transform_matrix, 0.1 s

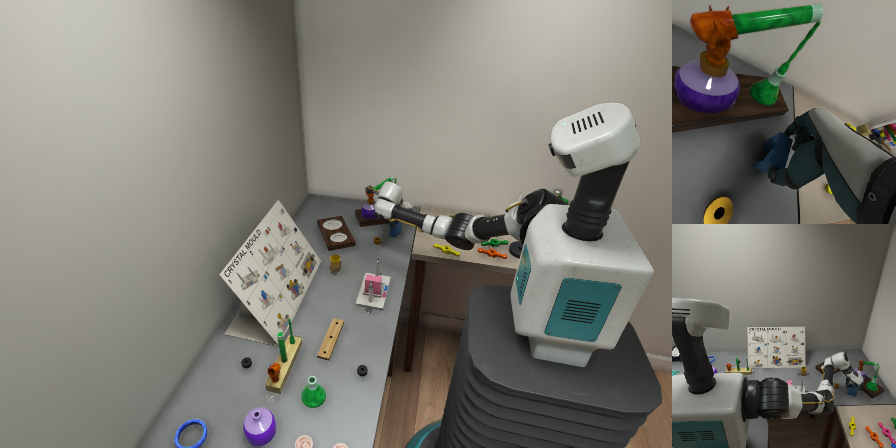R 415 -653 61, 0 0 -100, -35 -93 0, 33, tips 15 13 125, 15 79 126, 6 43 74, -10 40 66, -21 39 60. Base. Camera 287 700 974, 23 -79 -56, -97 -26 -3
matrix: 0.935 -0.355 0.005 0.415 -0.355 -0.935 -0.002 -0.653 0.005 0.000 -1.000 0.061; gripper: 0.033; thumb: 0.015 0.013 0.125; index: 0.015 0.079 0.126; middle: 0.006 0.043 0.074; ring: -0.010 0.040 0.066; little: -0.021 0.039 0.060
base: 0.000 0.000 0.000

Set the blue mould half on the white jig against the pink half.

matrix: 0.938 -0.347 0.004 0.415 -0.347 -0.938 -0.001 -0.651 0.004 -0.001 -1.000 0.066; gripper: 0.016; thumb: 0.016 0.024 0.124; index: 0.016 0.067 0.125; middle: 0.006 0.043 0.071; ring: -0.010 0.040 0.063; little: -0.020 0.039 0.057
